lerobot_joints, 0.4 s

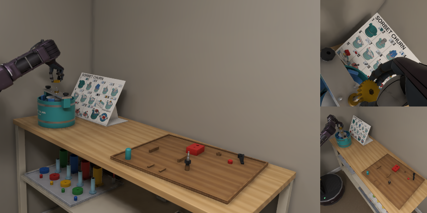R joints 117 -6 -100 77 85 -69 68, 506 191 261, 0 -2 -100, 95 32 -1, 34, tips 13 16 104, 21 62 105, 5 63 105, -9 36 47, -18 35 43. Torso joints 625. Base. Camera -224 -1504 547, 66 72 -22, 75 -66 7
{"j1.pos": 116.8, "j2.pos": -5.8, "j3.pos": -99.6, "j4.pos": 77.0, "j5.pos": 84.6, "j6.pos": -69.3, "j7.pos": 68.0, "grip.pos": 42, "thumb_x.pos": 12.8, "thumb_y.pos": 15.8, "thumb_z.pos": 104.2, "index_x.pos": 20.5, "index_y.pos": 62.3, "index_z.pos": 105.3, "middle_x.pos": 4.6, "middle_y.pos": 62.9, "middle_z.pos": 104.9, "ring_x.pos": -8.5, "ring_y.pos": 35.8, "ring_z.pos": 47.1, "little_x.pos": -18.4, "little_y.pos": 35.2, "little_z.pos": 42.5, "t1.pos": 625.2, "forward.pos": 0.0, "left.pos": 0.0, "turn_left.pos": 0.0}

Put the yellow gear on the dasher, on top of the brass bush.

{"j1.pos": 114.8, "j2.pos": -5.6, "j3.pos": -99.4, "j4.pos": 78.3, "j5.pos": 81.8, "j6.pos": -69.2, "j7.pos": 69.8, "grip.pos": 24, "thumb_x.pos": 13.7, "thumb_y.pos": 29.8, "thumb_z.pos": 101.2, "index_x.pos": 18.8, "index_y.pos": 55.2, "index_z.pos": 104.3, "middle_x.pos": 4.6, "middle_y.pos": 55.9, "middle_z.pos": 102.9, "ring_x.pos": -9.0, "ring_y.pos": 35.3, "ring_z.pos": 46.7, "little_x.pos": -18.1, "little_y.pos": 35.2, "little_z.pos": 42.4, "t1.pos": 624.6, "forward.pos": 0.0, "left.pos": 0.1, "turn_left.pos": 0.0}
